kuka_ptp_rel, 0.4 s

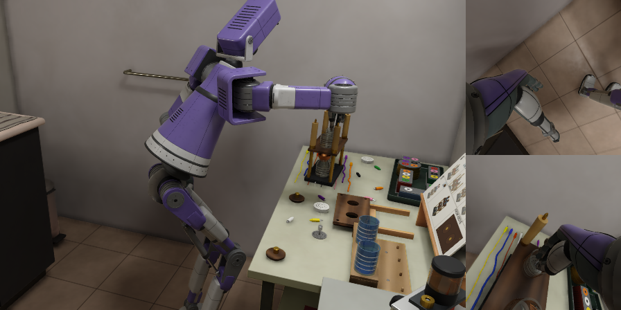R joints 122 38 -98 102 70 -52 37, 563 -40 962, 2 0 -100, 81 59 1, 5, tips 15 34 124, 25 53 125, 6 54 125, -11 43 56. L joints -4 24 13 63 44 -59 20, 17 366 485, -53 -61 -59, -30 -52 80, 96, tips 15 12 123, 21 -106 124, 4 -106 125, -13 -107 122. Torso joints 407. Base. Camera -553 -1482 1512, 38 85 -37, 92 -39 5

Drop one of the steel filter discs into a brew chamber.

R: PTP_REL {A1 0.78, A2 0.07, A3 0.65, A4 0.05, A5 1.15, A6 -0.88, A7 -0.53}
R: GRIP(6.8)
R: SET_thumb({thumb_x -1.3, thumb_y -12.7, thumb_z 4.1})
R: SET_index({index_x 2.1, index_y 7.7, index_z 2.6})
R: SET_middle({middle_x 1.1, middle_y 5.9, middle_z 2.2})
